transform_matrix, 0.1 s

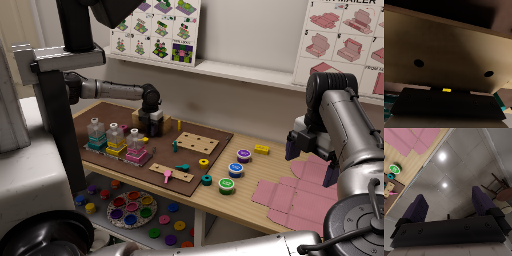R 560 -187 327, 0 0 -100, 0 -100 0, 94. L 502 574 36, 0 0 -100, 57 -82 0, 17. Base. Camera 70 -513 728, 44 74 -51, 87 -50 1
right matrix: 1.000 0.000 0.000 0.560 0.000 -1.000 -0.001 -0.187 0.000 0.001 -1.000 0.327; gripper: 0.094
left matrix: 0.821 0.571 0.002 0.502 0.571 -0.821 0.002 0.574 0.003 -0.001 -1.000 0.036; gripper: 0.017
base: 0.000 0.000 0.000

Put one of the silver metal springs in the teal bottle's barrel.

left matrix: 0.821 0.571 0.002 0.502 0.571 -0.821 0.003 0.574 0.003 -0.001 -1.000 0.036; gripper: 0.012
